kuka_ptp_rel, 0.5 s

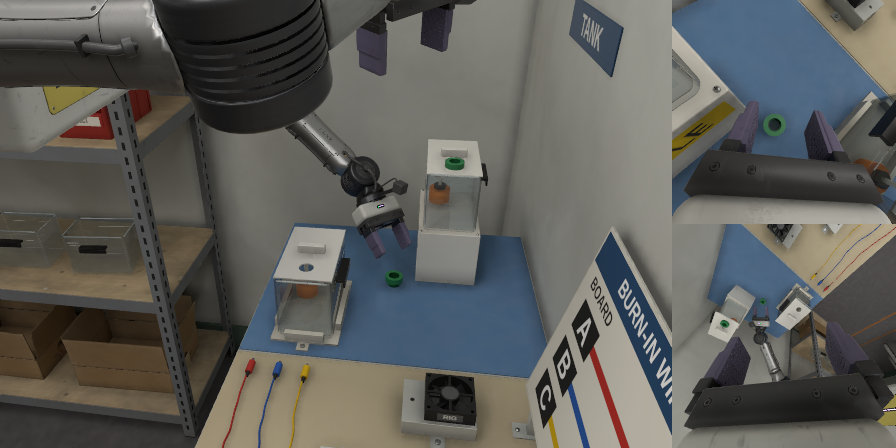R joints 91 18 -74 95 95 -97 121, 502 6 594, -1 15 -99, -68 -72 -11, 94. L joints 24 49 -63 70 -52 24 -88, 487 332 102, 47 -59 -66, -78 -63 1, 58. Torso joints 582. Camera 515 -682 750, -13 85 -51, 99 14 -2

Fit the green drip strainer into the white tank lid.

L: PTP_REL {A1 -3.53, A2 -7.43, A3 8.13, A4 -11.30, A5 4.14, A6 3.23, A7 -9.87}
